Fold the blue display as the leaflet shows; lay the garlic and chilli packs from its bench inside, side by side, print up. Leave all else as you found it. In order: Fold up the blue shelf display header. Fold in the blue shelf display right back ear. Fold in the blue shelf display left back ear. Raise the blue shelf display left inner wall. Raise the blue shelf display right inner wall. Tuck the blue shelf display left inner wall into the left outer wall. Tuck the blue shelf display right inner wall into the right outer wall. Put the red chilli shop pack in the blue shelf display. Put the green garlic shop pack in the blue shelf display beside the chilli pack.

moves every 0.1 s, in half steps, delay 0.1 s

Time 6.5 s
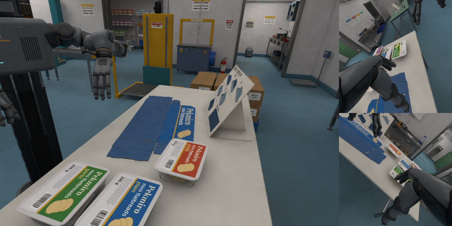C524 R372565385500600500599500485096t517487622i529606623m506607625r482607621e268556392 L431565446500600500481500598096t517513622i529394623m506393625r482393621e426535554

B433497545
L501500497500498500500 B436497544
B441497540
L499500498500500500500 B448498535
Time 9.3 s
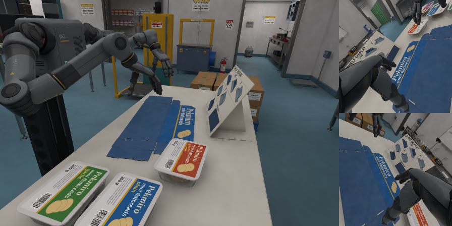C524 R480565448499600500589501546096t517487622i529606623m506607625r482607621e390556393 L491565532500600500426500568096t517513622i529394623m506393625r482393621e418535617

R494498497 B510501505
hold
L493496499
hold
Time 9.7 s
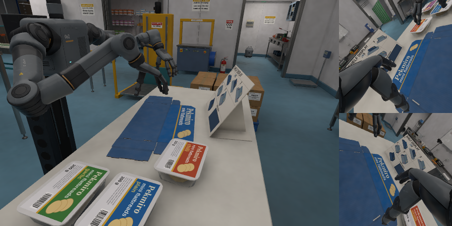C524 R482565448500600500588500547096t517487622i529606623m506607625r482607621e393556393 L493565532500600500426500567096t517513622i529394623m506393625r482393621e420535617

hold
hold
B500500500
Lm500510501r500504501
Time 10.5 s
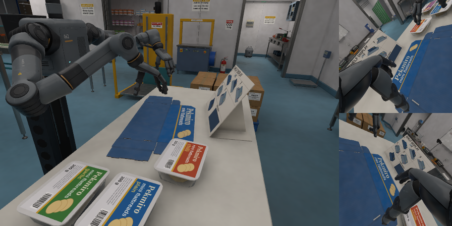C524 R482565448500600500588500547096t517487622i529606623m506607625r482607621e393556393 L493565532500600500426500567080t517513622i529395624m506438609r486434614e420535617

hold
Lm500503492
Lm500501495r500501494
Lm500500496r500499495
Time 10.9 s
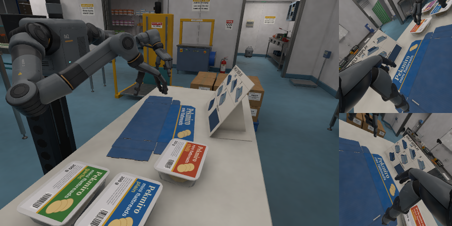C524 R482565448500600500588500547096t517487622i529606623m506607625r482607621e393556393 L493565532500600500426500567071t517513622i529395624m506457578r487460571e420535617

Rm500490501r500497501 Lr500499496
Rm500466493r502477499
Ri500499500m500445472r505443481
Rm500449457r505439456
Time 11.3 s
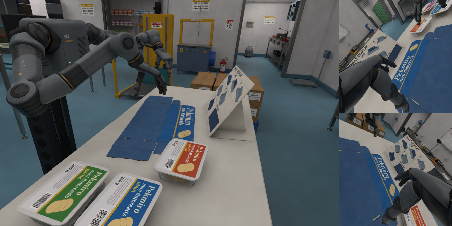C524 R482565448500600500588500547091t517487622i529606623m506585622r483593622e393556393 L493565532500600500426500567071t517513622i529395624m506456575r487460567e420535617

Rm500471461r503459450
hold
Rm500497492
Rm500499495r500500494
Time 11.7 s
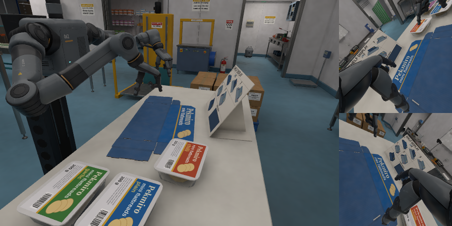C524 R482565448500600500588500547071t517487622i529605624m506544579r487540570e393556393 L493565532500600500426500567071t517513622i529395624m506456575r487460567e420535617

R505504502t500504501i499491501m500500496 L496502497501502497500t500496501i499509501
R519514506500504500500t500509502i499486502 L488514486501510493500t500491502i499514502
R537526510499510503500t500511502i499484498 L479528473502520487500t500489502i499516498
R558540514499514503500t500512500i499487492 L467542461504532482500t500488500i499513492
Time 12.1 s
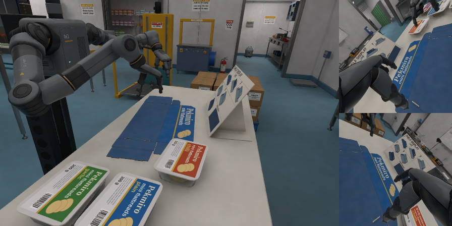C524 R486568449499600500590501544056t517495624i528591625m506544575r487540567e396557395 L491568529505600501431503573056t517505624i528408625m506456575r487460567e419537618

R571550518499516503500t500511495i499488486 L459550449504538478500t500489495i499512486
R577556520497518504500t500510492i499491487 L454556445502542474500t500490492i500510487
R578556522497518504500t500512485i500497493 L455556447502542474500t500488485i500503493
R578556522499518503500t500510491i500499500 L453556446502542474500t500490491i501500500
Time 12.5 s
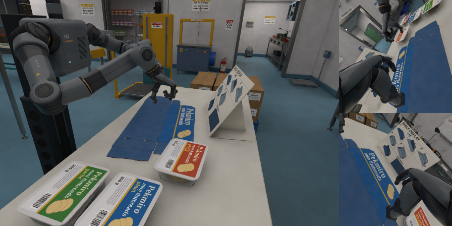C524 R500578452495600499594505534037t517507618i527578611m506544575r487540567e404558401 L483578519521598499454511588037t517493618i527422611m506456575r487460567e416542617

R578556522498518501500t500508500i499493498m500500498r500501498 L453558446504542473500t500492500i499506498m500500498r500500499
R577556520498518501500t500499499i500498499m500500501r500501500 L454558448505542475500t500501499i500502499m500500501r500501500
R578556519499518503500t500501499i500498500m500499500 L455556447503542476500t500499499i500502500m500500501r500501500
R579556521499518503500t500500494i500503500m500500501r500500501 L455556447502542474500t501490493i500507497m500500498r500500498
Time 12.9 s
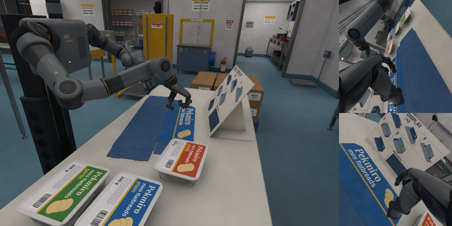C524 R519592457491600499598509519028t517515612i527575610m506544575r487541567e419557416 L472591506540591491491514599029t517485612i527424610m506456575r487460566e413551614

R575556521498518501500 L457558450503540476500t500500496i500499499m500500499r500499500
R567556518498516501500 L463558456502536478500t500501497m500500501
R552552513500512500500 L470552466502528483500m500500502r500500502
R529548507499508498500 L483548482501516490500
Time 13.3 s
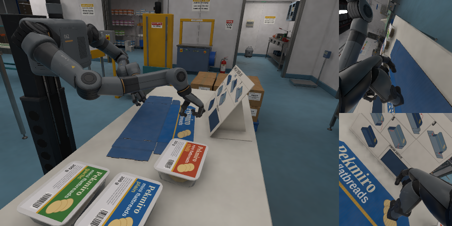C524 R532603461488599499599512509028t517516608i527577609m506544575r487541567e427554428 L466602497550584481517512598026t517483608i527425608m506456575r487459566e413556611

R507540501 L494540494t500501500
R499520498 L496522497
R498506501
R500500500
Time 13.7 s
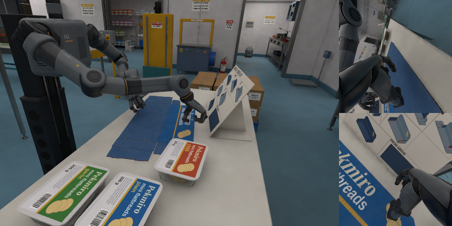C524 R534609461489599499599511507028t517516608i527577609m506544575r487541567e429554434 L464609495552583479521511597028t517484608i527424609m506456575r487460567e412559609

hold
R500504500 L501504502
R500520500 L501518502
R500534500 L503532501
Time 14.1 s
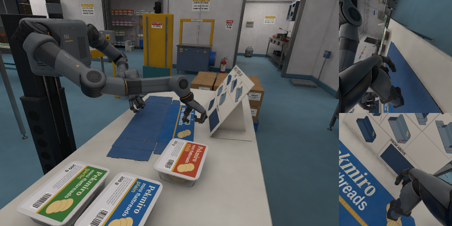C524 R534610461489599499599511507028t517516608i527577609m506544575r487541567e429554434 L464609495552583479521511597028t517484608i527424609m506456575r487460567e412559609

R502536499 L503538501501500502500
R503534501 L500538500
R501528502 L500534500
R500520500 L498526501
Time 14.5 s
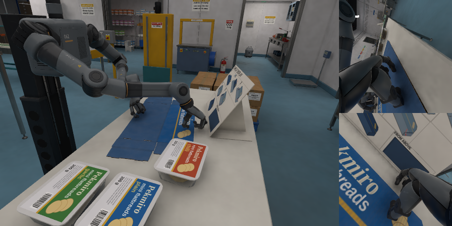C524 R535618461489599499599511507028t517516608i527577609m506544575r487541567e429555437 L465617495551583479521511597028t517484607i527424608m506456575r487460567e411562607

R497514499 L499522503
Li500499501
Lt503501501
Lt504501501i500499502
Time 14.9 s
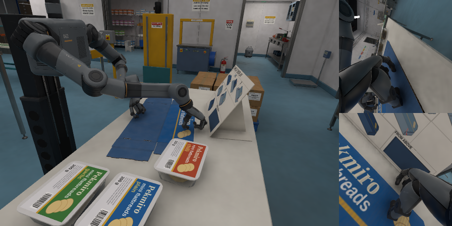C524 R535618462491600500599509507028t517516608i527576608m506544575r487541567e429555438 L464617495552583479521511597027t515484607i527424608m506456575r487460567e411562607

R496510497 L501522502
R486506496i500501502 L501528502i500498502
R478502496i500501502 L501534502t505501501
R473502496
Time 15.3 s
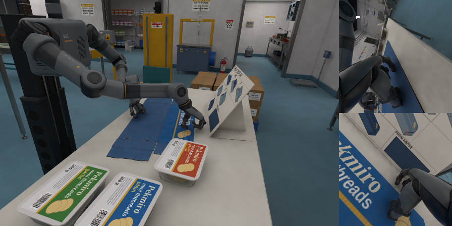C524 R532618462490600499599510507028t517516608i527577609m506544575r487541567e427557435 L464617495552582479521512597027t515484607i527424608m506456575r487460567e411562607

R475504500 Lt506502502i500498503
R479504500 Lt506502501
R480504502 L502534504t507502501i500497503
Ri499493499
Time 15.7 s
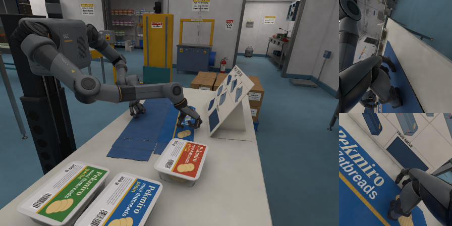C524 R528617462491600499599509506032t517516608i527584611m506544575r487541567e424560431 L464617495552583479522511597028t515484607i527424608m506456575r487460567e411562607

R492508502i499489498
Ri499486497 Lt508501501i500496503
Ri499484496
R495504503i498483496 Lt509502502
R494486501i498481495 Li500496504
R490464503i498480494 Lt509502502
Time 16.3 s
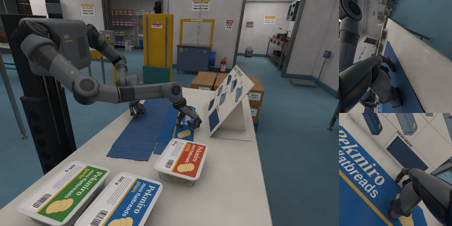C524 R527617462490600499599510505033t517516608i528586611m506544575r487541567e423561430 L464617495552583479522511597027t515484607i527424608m506456575r487460567e411562607

R482446505i498479494e493494470 Lt509502502i500495504
R473436505501496502500i498478493 Lt509502502
R462430509501492502500i498477493 L504536503
R454432511499490503500i498477492
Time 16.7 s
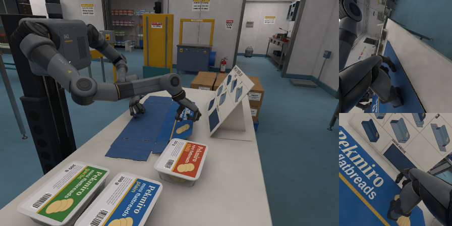C524 R524603461491600499599509505031t517516608i527583610m506544575r487541567e421559423 L464617495552583479522511597028t517484607i527423609m506456575r487460567e411562607

R451448511500488504500i498477492 Lt508503502
R458470507501488506500
R472498504
Ri499488499
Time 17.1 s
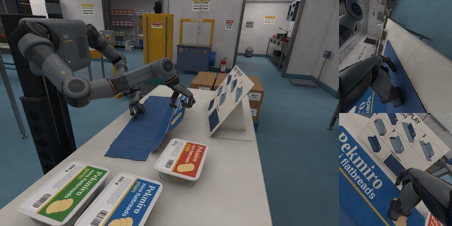C524 R517590463493600500599507511024t517516608i526569603m506544575r487541567e419559419 L464617495552583479522511597028t518484607i527423609m506456575r487460567e411562607

Ri499492500 Lt507504503
Ri499495502
R497526495t500499500i500498504
R510536493497502504500t500493508i500508518 Li500496502
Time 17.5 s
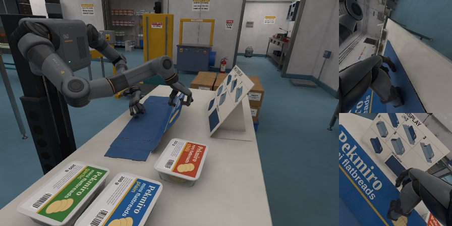C524 R517589464492600500599508512022t517516608i526566601m506544575r487541567e419559419 L464617495552583479522511597028t518484607i527423609m506456575r487460567e411562607

R524544489497506504500t500489514i501518526
R535550490498506505500t500483514i501516521 Lt507504503
R544544492t500484508i500505508
R542534489498502505500i501509501
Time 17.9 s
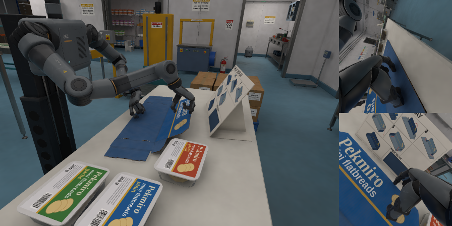C524 R523596461490599499599510507047t517502622i527586627m506544575r487541567e423558424 L464617495552583479522511597028t518484607i527423609m506456575r487460567e411562607

R528536489499502507500t500495501i501511499
R511536492500502509500i501509498
R501534493500500509500
Lt506505503i500495502
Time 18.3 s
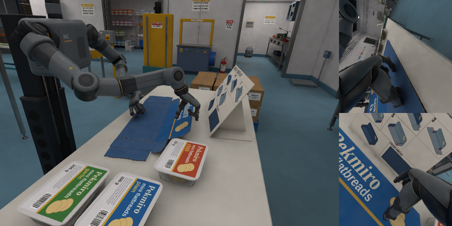C524 R526603460484599499599516506060t517494624i528596626m506544575r487541567e426556428 L464617495552583479522511597028t518484607i527423609m506456575r487460567e411562607

R504508498
hold
hold
hold
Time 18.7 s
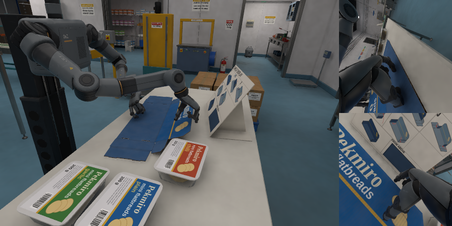C524 R526604460483599499598517506060t517494624i528598625m506544575r487541567e426556428 L464617495552583479522511597028t518484607i527423609m506456575r487460567e411562607

hold
R508508498
R512510496 Lt506505504
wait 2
R506506499
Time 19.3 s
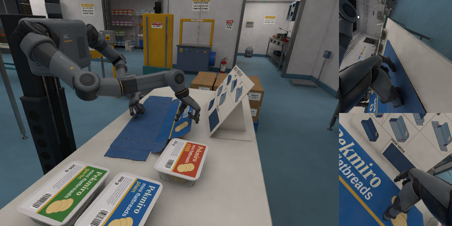C524 R526605460483599499598517506060t517494624i528598625m506544575r487541567e426556428 L464617495552583479522511597028t518484608i527423609m506456575r487460567e411562607

hold
Li501494501
R493508499
R474510503 Lt506506504
R463494504 Li500496501
R462468505499500503500
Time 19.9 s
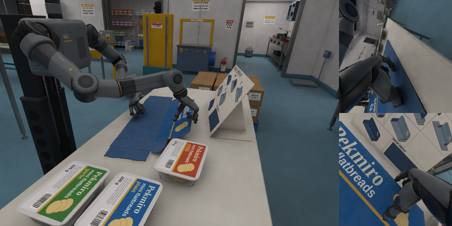C524 R522605460483599499598517506060t517494624i528598625m506544575r487541567e422559425 L464617495552583479522510597029t518484607i527421609m506456575r487460567e411563607

R457448505500498500500i500499500e477504462 Li500498501
R444440505501492497500
R430440506500488496500i499493502
R421448506500484496500i499491502 Li500499501
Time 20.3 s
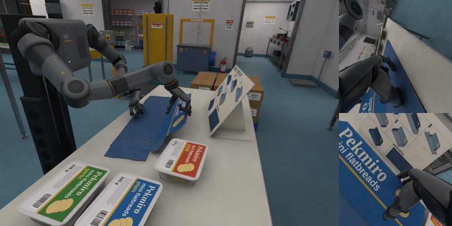C524 R511592461487599499599513509064t517494624i529604623m506544575r487541567e415561416 L464617495552583480522510597029t517484608i527421609m506456575r487460567e411563607

R413462506502482495500i499490503 Lt505506504
R406474508502482495500i499488503 Li500500501
R402492508502482495500
R403504505503482494500i499490502
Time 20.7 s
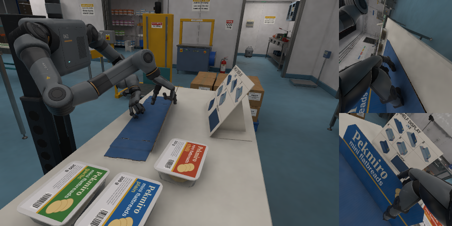C524 R492582463495600498598505521061t517494624i528600625m506544575r487541567e401565406 L464617495552583480521510597030t517485608i527421609m506456575r487460567e411563606

R404518504502482495500 Lt506505504i500500501
R407530505501482497500
R413542506502482499500 Li500501501
R420554507501482502500
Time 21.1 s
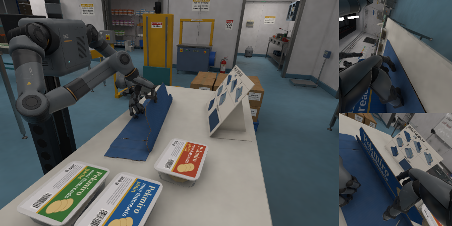C524 R471586465501600500594499533060t517494624i528597625m506544575r487541567e382569400 L464617495552583480521510597030t517485608i527422609m506456575r487460567e411563606

R435554506499486503500 Lt505504504
R454548502499488503500i500495500 Lt502499501i500502500m500500499r500500499
R476534502 Lt501495500i500505499m500500497r500500497
R490522503 Lt501494500
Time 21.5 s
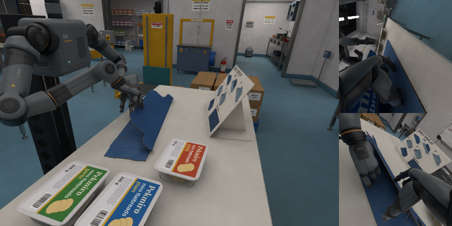C524 R459594465502600499591499541061t517494624i528600625m506544575r487541567e371569397 L464617495552583480521510597030t517485608i527422609m506456575r487460567e411563606

Ri499490502 Lm500500497r500500497
R499510503500496504500i499490502 Lt503498500m500500497r500500497
Ri499489502 Lt503499501i500502501m500500497r500500497
Lt503500501m500500497r500500497
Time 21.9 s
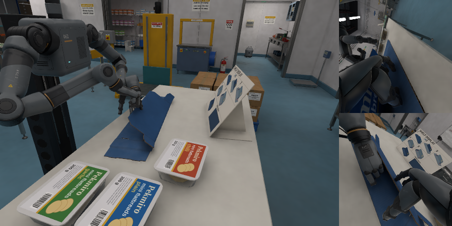C524 R458595465502600500591499542062t517494624i529601624m506544575r487541567e369569397 L464617494552583478522512597026t515482607i527423607m506456571r487460563e411563606

Ri499488503 Lt503501501r500499499
R510496501500500504500 Li500501502m500500501r500499501
R525480500500504504500i499488503 Lr500500502
R549464498499508503500i499489502 Lm500500503r500500502
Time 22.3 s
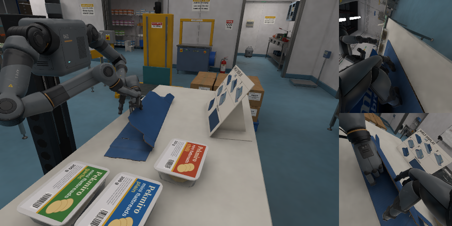C524 R459594465501600500591499541060t517494624i528598625m506544575r487541567e372569398 L464618494552583478521512597026t515482606i527423607m506456569r487459561e411563606

R570454494498512501500 Lt503502501r500501502
R584454491498514501500 Lm500500502r500500502
R589458493499514503500i500499500
R579452494501514502500i500502500 Lm500500501
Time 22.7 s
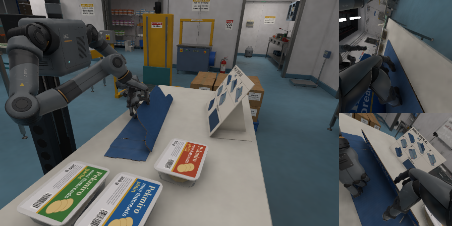C524 R473584464500600500595500532056t517494624i527590627m506544575r487541567e389568401 L464618494552583478521512597026t514482607i527423607m506456572r487460564e411563606

R562438493500510500500i500505499 Lm500500501r500500501
R541442475499506498500t500506500i501506499
R525458445500504500500t500510498i501506499
R514484417500504500500t500511495
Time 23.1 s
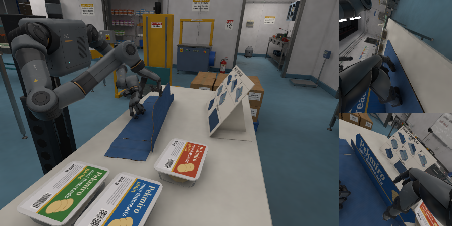C524 R483573462500600499597500526057t517495624i528594626m506544575r487541567e398564403 L464618494552583478521512597026t514482607i527423607m506456573r487459565e411563606

R509504404t500510490
R509512399500504500500t500512485i500502499 Lm500500501
R510514397t500510495i500495501r500500499
R510516397500504500500t500497503i500501500r500499500
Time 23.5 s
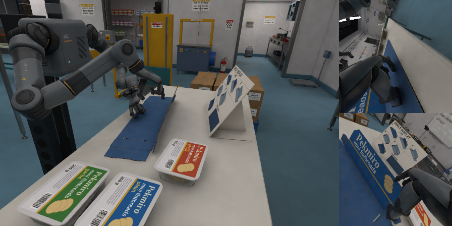C524 R485572439500600500597500523042t517513612i528599625m506544575r487541567e389561395 L464618494552583478521512597026t514482607i527423607m506456573r487459565e411563606

R508516398t500500498i500495500
R512526400498504501500t500499495i499492497
R516538407i499491496
R520560428500502500500t500502496i499490490
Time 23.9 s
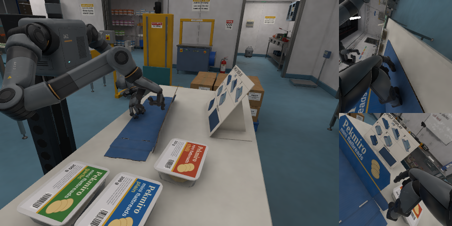C524 R487576418500600500598500521037t517514610i528590624m506544575r487540567e382559391 L464618494552583478521512597026t514482607i527423607m506456574r487459565e411563606

R524580453i499489485r500501500
R524582473t500507498i499489498m500500499r500501499
R519564485t500501500i500503502m500500499
R512538493i500499496m500500501r500499500
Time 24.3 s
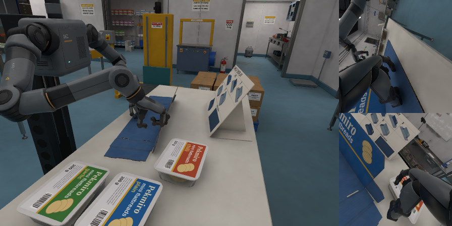C524 R491591408500600500598500520027t517518607i527578615m506544574r487541566e381562393 L464618494552583478521512597026t514482607i527423607m506456574r487459565e411563606

R508516498t501504499i500494494m500500499r500500499
Rt500498500i500502499m500499500r500499500
Ri500501498m500500501r500500501
Ri500501497m500500501r500500501
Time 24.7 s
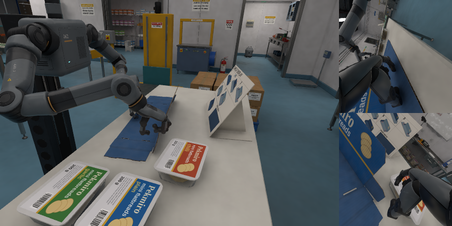C524 R491594407500600500598500520024t518519607i527576612m506544574r487540566e381562393 L464618494552583478521512597026t514482607i527423607m506456574r487459565e411563606

hold
hold
R504502503
hold
hold
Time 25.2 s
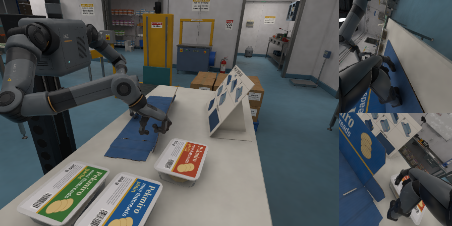C524 R491594408500600500598500520028t517515608i527577609m506544575r487540567e381562393 L464618494552583478521512597026t514482607i527423607m506456574r487459565e411563606

R503524501
R500548500501500502500
R496570500
R491578500501502502500
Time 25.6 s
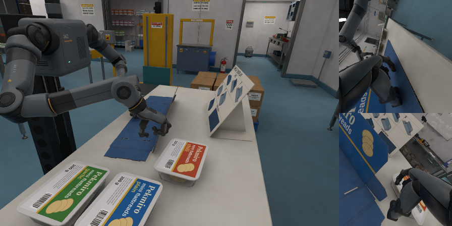C524 R491600408500600500598500520028t517515608i527577609m506544575r487540567e379565395 L464618494552583478521512597026t514482607i527423607m506456574r487459565e411563606

R468558499
R441532500
R431512515
R433504532
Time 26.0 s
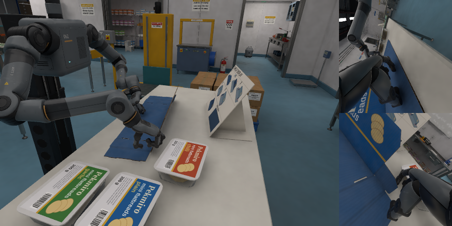C524 R481610408500600500598500519028t517515608i527577609m506544575r487540567e367567395 L464618494552583478521512597026t514482607i527423607m506456574r487459565e411563606

R445502550
R459504563
R478504573
R495504578
